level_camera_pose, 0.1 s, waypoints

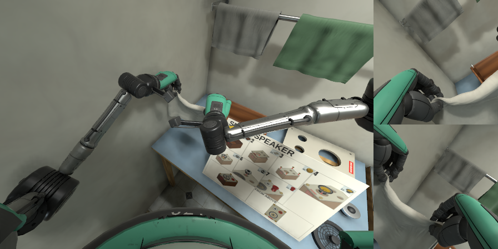R 87 370 372, 10 83 54, 21 -55 81, 1, tips 16 41 123, 20 58 125, 4 57 124, -12 53 120, -27 54 109. L -49 368 474, 21 91 35, -48 41 -78, 1, tips 16 -40 124, 23 -55 126, 4 -56 125, -12 -54 120, -28 -51 109. Base. Head 0 50. Camera 668, -1 77 63, 100 1 0
R522593343510583554521445581001t500500500i500500500m500500500r500500500l500500500 L488592369521591535452541422001t500500500i500500500m500500500r500500500l500500500 B500500500 E500500

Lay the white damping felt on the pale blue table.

R522605343508584554520445581000t503521490i500485494m501494497r500501500l500501500 L488604369520591537456542420000t503475489i497516493m501508497 B499500500 E499498
